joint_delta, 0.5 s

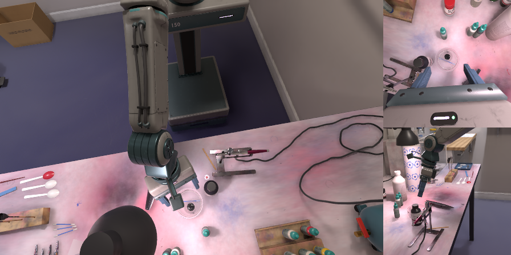R joints 17 64 6 57 10 42 -41, 787 -141 127, 32 12 -94, 34 -94 -1, 81. Torso joints 565. Camera 843 -93 697, -39 2 -92, 17 98 -5

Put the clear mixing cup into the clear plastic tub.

R516433493592524482468499
